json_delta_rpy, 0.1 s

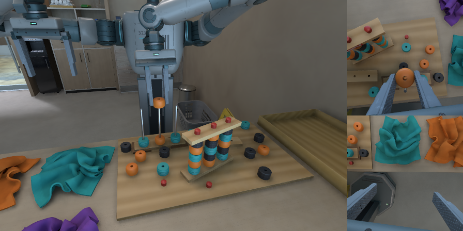R 434 -358 312, 0 0 -100, 0 -100 0, 128. L 524 1 232, 26 5 -96, 15 -99 -1, 41. Base. Camera 1102 -14 495, -87 10 -48, 11 99 2

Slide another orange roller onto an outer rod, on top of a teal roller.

{"left": {"position": {"x": -5.0, "y": -12.1, "z": -2.3}, "grip": 0.01}}
